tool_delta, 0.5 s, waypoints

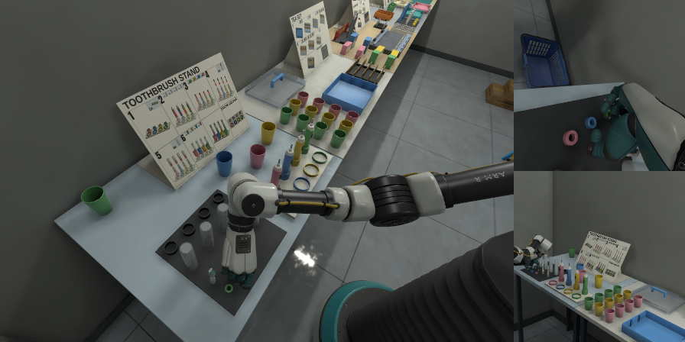R 4 623 202, -16 99 -3, 16 -1 -99, 17, tips 17 24 107, 17 70 108, 6 44 74, -10 40 66, -22 39 60. Base. Camera 643, 6 76 65, 100 -8 0

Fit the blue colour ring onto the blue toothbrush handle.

R504500523500500499501t500500500i499500499m500500499l500499500 B500500500
